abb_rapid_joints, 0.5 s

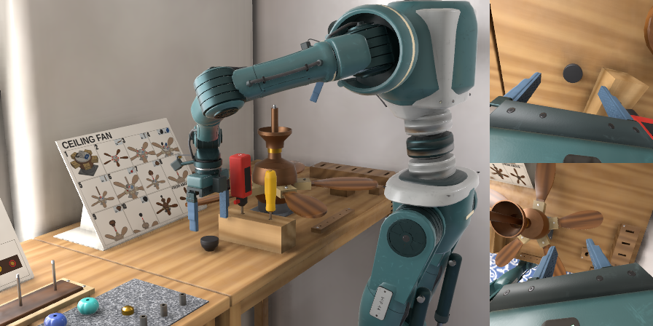R joints 71 73 -65 119 82 -79 20, 445 -298 1101, 32 14 -94, 42 -91 0, 56. L joints 72 48 -104 94 75 -64 51, 441 254 861, 0 0 -100, -1 -100 0, 110. Torso joints 504. Base. Camera -469 1431 1358, 55 -80 -23, -83 -56 -1
T_ROB_R: MoveAbsJ [71.4,73.3,-65.3,119.0,81.6,-79.5,19.8], vmax, fine, tool0;
T_ROB_R: g_MoveTo 56.0;
T_ROB_L: MoveAbsJ [72.1,48.5,-104.2,94.3,74.7,-64.1,50.6], vmax, fine, tool0;
T_ROB_L: g_MoveTo 110.0;
Set_torso [503.5];
Set_base [0.0,0.0,0.0];

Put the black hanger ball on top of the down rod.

T_ROB_L: MoveAbsJ [67.1,44.5,-104.4,87.3,72.9,-59.8,49.3], vmax, fine, tool0;
T_ROB_L: g_MoveTo 70.0;
